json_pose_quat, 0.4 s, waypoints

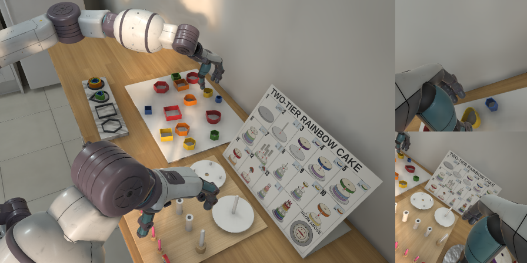R 518 -585 1127, 0 0 -100, 100 0 0, 119, tips 21 -14 152, 30 130 154, 6 130 155. L 1003 -26 934, 1 0 -100, -98 -21 -1, 52, tips 22 -22 153, 33 -94 155, 9 -94 154. Base. Camera 339 -887 1711, 42 58 -70, 84 -54 6
{"right": {"position": [0.518, -0.585, 1.127], "rotation": [0.000, 0.707, 0.707, 0.000], "gripper": 0.119, "thumb": [0.021, -0.014, 0.152], "index": [0.030, 0.130, 0.154], "middle": [0.006, 0.130, 0.155]}, "left": {"position": [1.003, -0.026, 0.934], "rotation": [0.003, -0.776, 0.630, -0.006], "gripper": 0.052, "thumb": [0.022, -0.022, 0.153], "index": [0.033, -0.094, 0.155], "middle": [0.009, -0.094, 0.154]}, "base": [0.000, 0.000, 0.000]}

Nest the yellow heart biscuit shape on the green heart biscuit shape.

{"right": {"position": [0.518, -0.584, 1.127], "rotation": [0.001, 0.707, 0.707, 0.000]}, "left": {"position": [0.998, -0.022, 0.894], "rotation": [0.010, -0.763, 0.646, -0.008], "thumb": [0.021, -0.022, 0.153], "index": [0.033, -0.095, 0.154]}}
